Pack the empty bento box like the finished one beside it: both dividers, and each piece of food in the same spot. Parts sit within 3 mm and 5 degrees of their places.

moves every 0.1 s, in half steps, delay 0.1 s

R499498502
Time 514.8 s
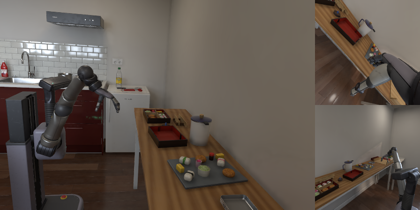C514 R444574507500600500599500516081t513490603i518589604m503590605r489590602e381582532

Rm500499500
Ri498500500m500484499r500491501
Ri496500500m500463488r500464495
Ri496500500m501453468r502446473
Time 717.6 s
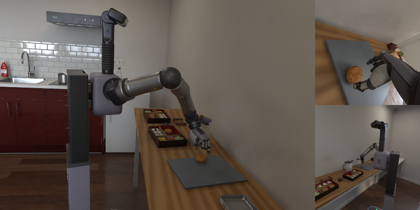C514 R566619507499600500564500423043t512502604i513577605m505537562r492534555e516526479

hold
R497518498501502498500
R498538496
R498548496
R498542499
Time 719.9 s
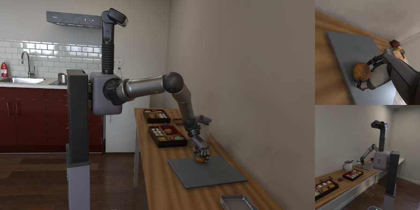C514 R565629506500600500564500423035t512506604i513572605m505537559r492534552e519531482

hold
R499490502
R499476502e492494486
R499456502
R497434501
R490422517500496500500
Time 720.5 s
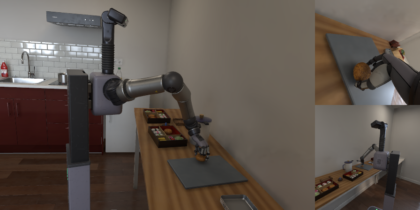C514 R566625506500600500563500423035t512506604i513572605m505537558r492534552e517529479

R480420544498490499500
R466432575498484499500
R457450600498482499500
R452466613500480500500
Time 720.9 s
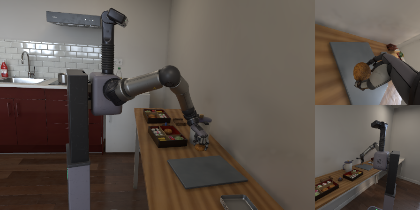C514 R562612514501600500568499427035t512506604i513572605m505537558r492534552e515522481

R448478620500480500500
R447486621500478500500
R447490621500480500500
R447494621500480500500
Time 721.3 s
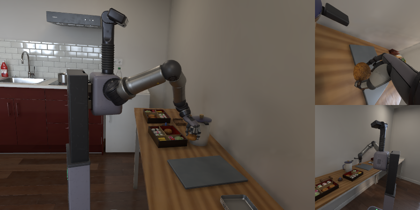C514 R554609534501600500576499436035t512506604i513572605m505537558r492534552e517518495

R447496621502480501500
R447500621501478503500e508506587
R447502621501478503500
R447508621500478500500
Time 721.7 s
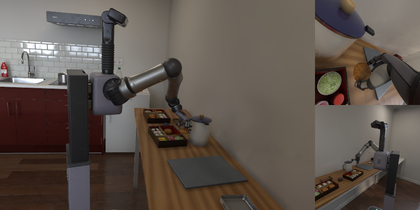C514 R545609555500600500584500445035t512506604i513572605m505537558r492534552e519519511

R448514620500480500500
R450522612500480500500
R456528597500480500500
R465534577500478500500
